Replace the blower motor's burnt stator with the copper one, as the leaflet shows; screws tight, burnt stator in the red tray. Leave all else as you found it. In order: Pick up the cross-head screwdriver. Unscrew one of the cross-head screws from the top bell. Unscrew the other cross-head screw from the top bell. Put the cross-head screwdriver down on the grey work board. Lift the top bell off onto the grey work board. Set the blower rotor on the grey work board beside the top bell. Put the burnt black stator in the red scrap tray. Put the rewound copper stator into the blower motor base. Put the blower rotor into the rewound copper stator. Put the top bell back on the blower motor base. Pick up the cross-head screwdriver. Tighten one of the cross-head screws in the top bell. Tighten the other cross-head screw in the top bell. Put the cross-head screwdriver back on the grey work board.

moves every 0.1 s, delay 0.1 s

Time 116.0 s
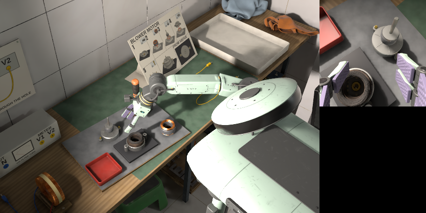C544 R469792526448585497492499600076e591749527

R515506483499500498508
R508508488
R503507493
R500505496
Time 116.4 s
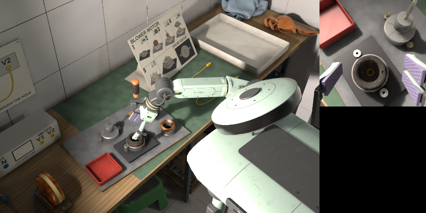C544 R476793520450586496492500600090e597748524

hold
R500501499
hold
hold
hold
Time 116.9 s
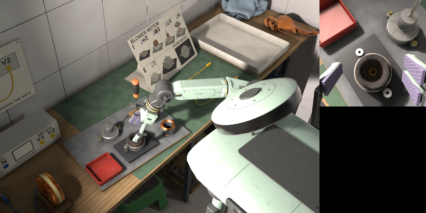C544 R476795519450587496492500600090e597748524

R500507500
R500515500
R499522500
R500524500
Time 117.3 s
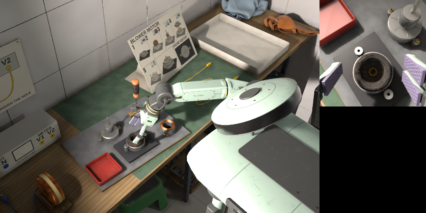C544 R476799519450587496492500600090e597749524

R500520500
R500512500
hold
hold
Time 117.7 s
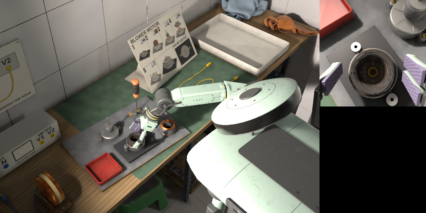C544 R476806519450587496492500600090e597752526

hold
R501500500500500500468
hold
R500500500
hold
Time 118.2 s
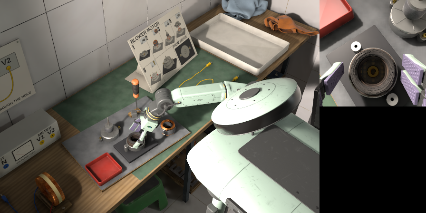C544 R476806519450587496492500600083e597752525

hold
hold
hold
hold
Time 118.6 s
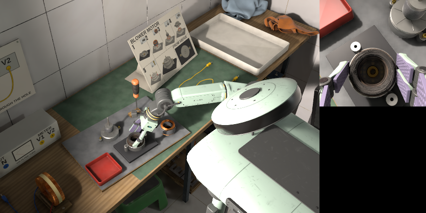C544 R476806519450587496492500600070e597752525

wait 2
R500499500
R500496500
R500489500
R499482499
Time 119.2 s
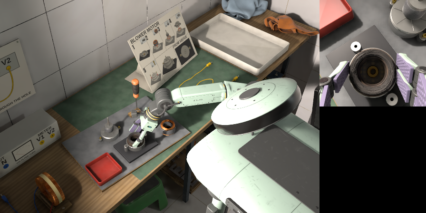C544 R476806519450587496492500600070e597752525

R494479494
R489479488
R479485477e475494511
R471492468e464497516
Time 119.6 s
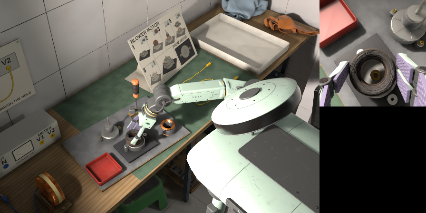C544 R474798516450587496492500600070e594748525

R465498462e453502520
R464500460e447506520
R463502459e444507518
R464504461e445500511
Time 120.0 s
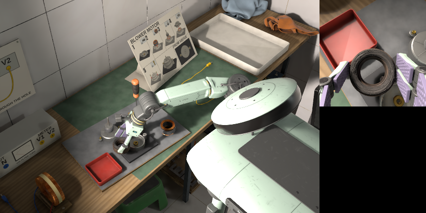C544 R460797502451587496492500600070e576748533

R470506467e450506508
R476508473e457508505
R484507482e472505502
R491505490
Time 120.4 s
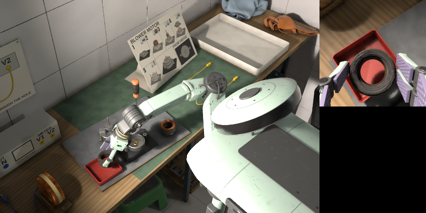C544 R447800487450587496492500600070e554750537

R496501495
R498500498
hold
hold
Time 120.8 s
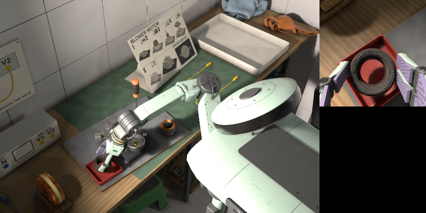C544 R444802484450587496492500600070e550750537

hold
hold
R501501500
R501505500
R501510500
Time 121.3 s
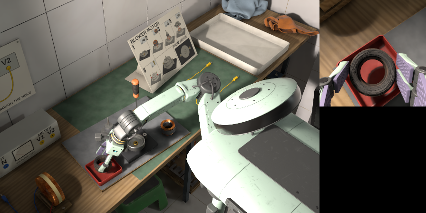C544 R444803484450587496492500600070e550750537

R501512500
R501512499
R501510499
R500507500
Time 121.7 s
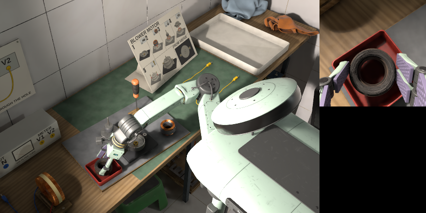C544 R444808484450587496492500600070e550752538

R500504500
R501501500
hold
hold
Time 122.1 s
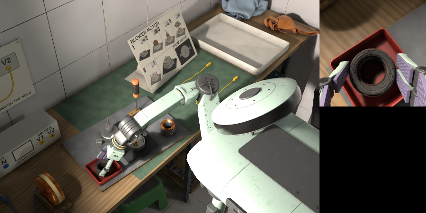C544 R444810484450586496492500600070e549753538

R500502500500500499512
hold
hold
hold
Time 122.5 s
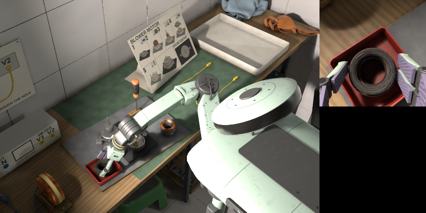C544 R444810484451587496492500600078e549753538

hold
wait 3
R501494500
R502486502
R509477508
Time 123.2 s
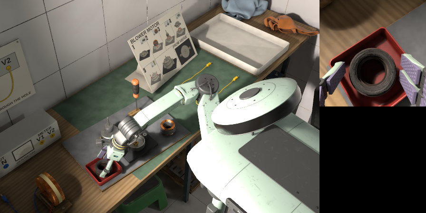C544 R444810484451587496492500600082e549753538

R519474516
R532477527
R542485537500500500503
R549492543
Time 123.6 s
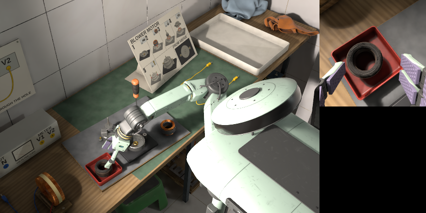C544 R452800491450587496492500600082e561752537

R552496545500500500503
R553498545
R554499546
R553499546
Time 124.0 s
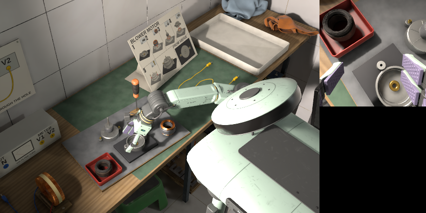C544 R473797509449586496492500600087e590762532

R552498546500500499503
R553499546
R550501543
R545505539
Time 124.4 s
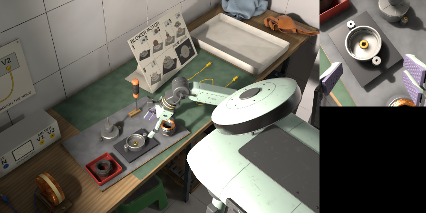C544 R494796527449586496492500600090e610774521

R537508532
R526509522
R515507513
R507504507
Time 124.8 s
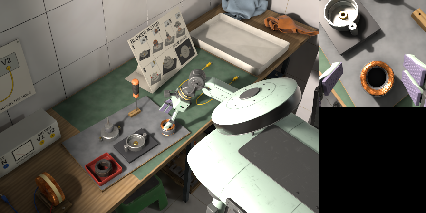C544 R510798541450586496492500600090e619781513

R503502503
R501501501
hold
hold
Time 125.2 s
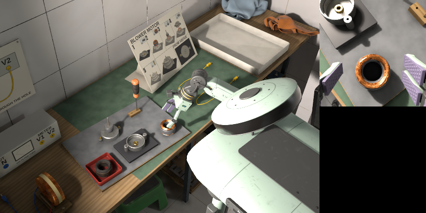C544 R512800542450587496492500600090e619782513

R500507500
R499515500
R499522500
R499524500
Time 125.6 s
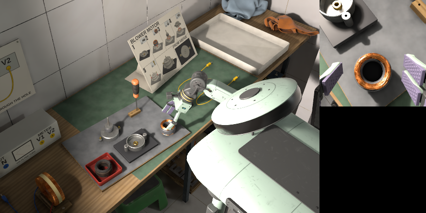C544 R512804542450587496492500600090e620783512

R500520499
R500512499
R500505500
hold
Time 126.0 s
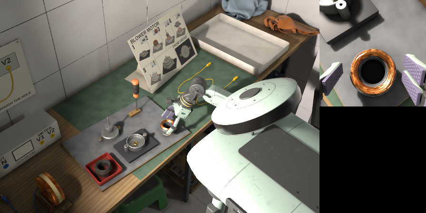C544 R512811542450587496492500600090e620788511

hold
R500500500500500500469
hold
hold
hold
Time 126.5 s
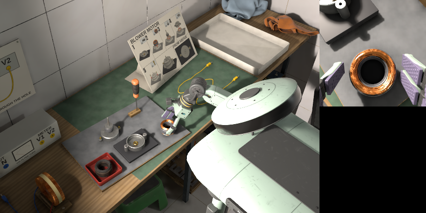C544 R512811542450587496492500600082e620788511

hold
hold
hold
hold
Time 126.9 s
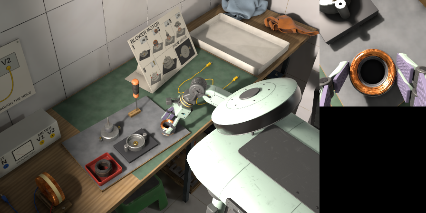C544 R512811542450587496492500600070e620788511

hold
hold
R500497500
R499492499
R495482497
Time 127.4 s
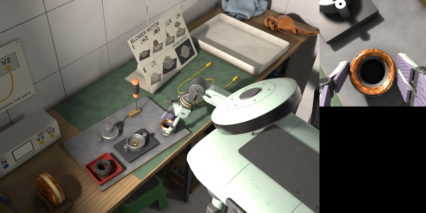C544 R512810542450587496492500600070e620788511

R490473494
R482470488
R473473481
R464482475
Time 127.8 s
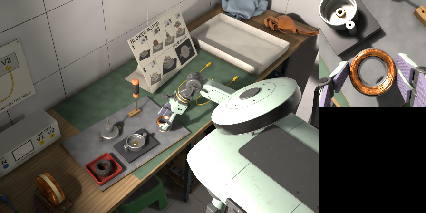C544 R506800539451587496492500600070e617782515

R458490471
R456495470
R456496470
R461499474
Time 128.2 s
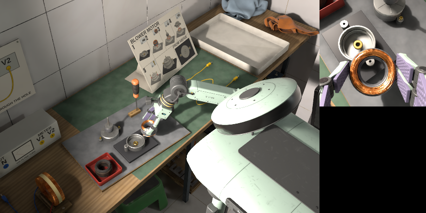C544 R488797527451587496492500600070e606772524

R468503478
R480505486
R491504494
R497502498
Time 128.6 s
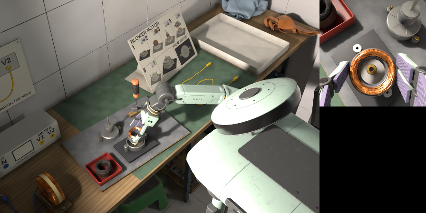C544 R477799519451587496492500600070e595767531

R499500499
hold
R500499500
hold
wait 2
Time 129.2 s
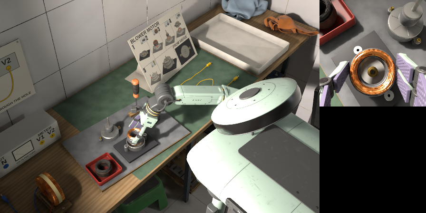C544 R476799519450587496492500600070e594767531

R501500500
R501503500
R501507500e500509501
R501509499e501510501
R500510499e502506500
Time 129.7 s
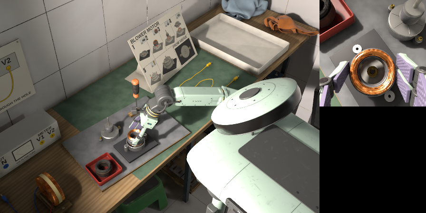C544 R476802519450587496492500600070e594769531

R500510500e501505500
R501508500e500505500
R501505500e500504500
R501502500e501499499
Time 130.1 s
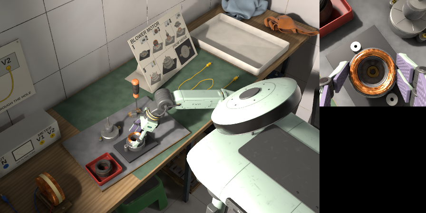C544 R476806519450587497492499600070e594772531

hold
hold
hold
R500503500499500500520
hold
